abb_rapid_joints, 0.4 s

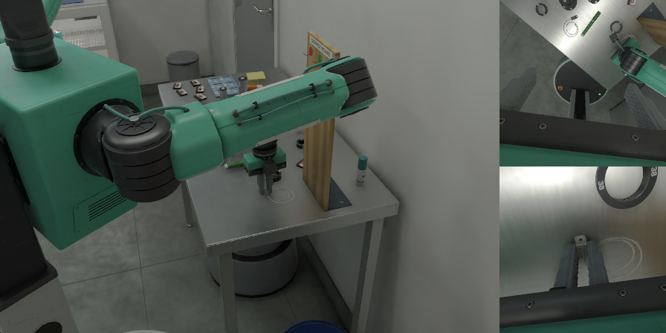R joints 94 20 -128 97 -91 54 13, 545 -87 17, -1 -1 -100, 89 -45 0, 12. L joints 128 23 -104 81 -56 98 -124, 594 96 514, 0 0 -100, 0 -100 0, 110. Torso joints 674. Camera -253 -788 821, 60 57 -56, 67 -74 -3
T_ROB_R: MoveAbsJ [93.9,19.5,-127.6,97.0,-90.7,54.3,13.5], vmax, fine, tool0;
T_ROB_R: g_MoveTo 12.2;
T_ROB_L: MoveAbsJ [128.3,22.9,-103.9,80.5,-56.0,98.0,-124.3], vmax, fine, tool0;
T_ROB_L: g_MoveTo 110.0;
Set_torso [673.6];

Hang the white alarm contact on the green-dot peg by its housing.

T_ROB_R: MoveAbsJ [100.4,22.8,-124.0,102.0,-86.7,58.5,17.4], vmax, fine, tool0;
T_ROB_R: g_MoveTo 0.1;
T_ROB_L: MoveAbsJ [128.3,22.9,-103.9,80.6,-56.0,98.0,-124.2], vmax, fine, tool0;
